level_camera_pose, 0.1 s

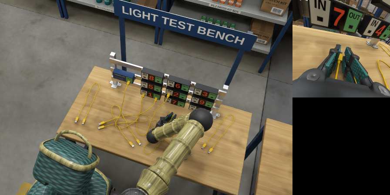R 229 1742 962, 58 29 77, 80 1 -60, 15. Base. Camera 2591, 3 84 54, 100 -3 0
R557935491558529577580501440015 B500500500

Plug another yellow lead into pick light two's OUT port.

R557934491557529577580501440000
